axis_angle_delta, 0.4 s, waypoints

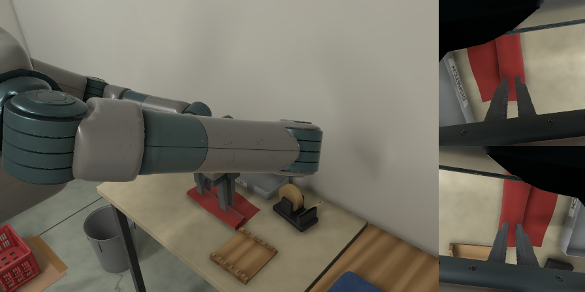R 545 -73 52, -1 0 -100, 100 0 -1, 15. L 545 31 52, 0 0 -100, -100 -1 0, 15. Base. Camera -64 -754 916, 54 61 -58, 72 -69 -6

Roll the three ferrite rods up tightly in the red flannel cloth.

right position: -5.2 0.0 0.4; rotation: -0.17 -0.93 0.33 0.3
left position: -5.2 0.0 0.4; rotation: 0.33 0.95 0.01 0.2; gripper: 1.6
base: 0.0 0.0 0.0
